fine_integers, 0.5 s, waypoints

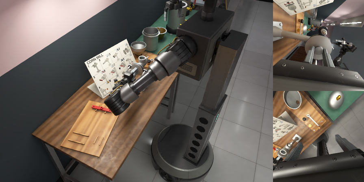R 400 -299 442, 0 0 -100, -42 -91 0, 110. L 411 148 220, 13 -99 0, 0 0 100, 28. Base. Camera -285 1085 1155, 43 -58 -69, -81 -59 -1
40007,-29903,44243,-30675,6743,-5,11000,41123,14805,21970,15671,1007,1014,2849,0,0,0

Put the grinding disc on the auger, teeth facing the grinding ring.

39972,-30008,44255,-30670,6742,-6,11000,41130,14801,22051,15731,1045,1123,4419,-2,0,8
